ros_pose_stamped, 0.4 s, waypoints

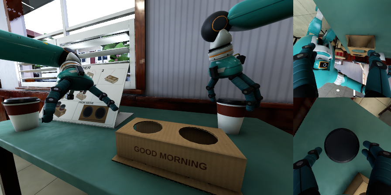R 430 -371 108, 1 -38 -93, -100 -4 1, 103, tips 0 -61 145, 12 60 147, -12 59 147. L 449 65 103, -64 -43 -64, 64 -76 -12, 126, tips 0 75 146, 12 -74 147, -12 -74 147. Base. Camera 178 -22 168, 96 -23 -14, -23 -97 0
right_pose: {position: {x: 0.4296, y: -0.3711, z: 0.1085}, orientation: {x: 0.709, y: -0.679, z: 0.136, w: 0.135}}
right_gripper: {position: 0.1035}
right_thumb: {thumb_x: 0.0000, thumb_y: -0.0611, thumb_z: 0.1453}
right_index: {index_x: 0.0115, index_y: 0.0597, index_z: 0.1466}
right_middle: {middle_x: -0.0115, middle_y: 0.0594, middle_z: 0.1467}
left_pose: {position: {x: 0.4493, y: 0.0654, z: 0.1033}, orientation: {x: 0.842, y: 0.334, z: -0.413, w: 0.090}}
left_gripper: {position: 0.1261}
left_thumb: {thumb_x: 0.0000, thumb_y: 0.0751, thumb_z: 0.1456}
left_index: {index_x: 0.0115, index_y: -0.0740, index_z: 0.1466}
left_middle: {middle_x: -0.0115, middle_y: -0.0740, middle_z: 0.1466}
base: {forward: 0.0000, left: 0.0000, turn_left: 0.000}

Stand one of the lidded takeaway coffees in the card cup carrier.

right_pose: {position: {x: 0.4296, y: -0.3771, z: 0.0903}, orientation: {x: 0.709, y: -0.679, z: 0.136, w: 0.134}}
right_gripper: {position: 0.1033}
right_thumb: {thumb_x: 0.0000, thumb_y: -0.0610, thumb_z: 0.1454}
right_middle: {middle_x: -0.0115, middle_y: 0.0593, middle_z: 0.1468}
left_pose: {position: {x: 0.4493, y: 0.0655, z: 0.1033}, orientation: {x: 0.842, y: 0.334, z: -0.413, w: 0.090}}
left_thumb: {thumb_x: 0.0000, thumb_y: 0.0744, thumb_z: 0.1454}
base: {forward: -0.0001, left: 0.0003, turn_left: 0.000}
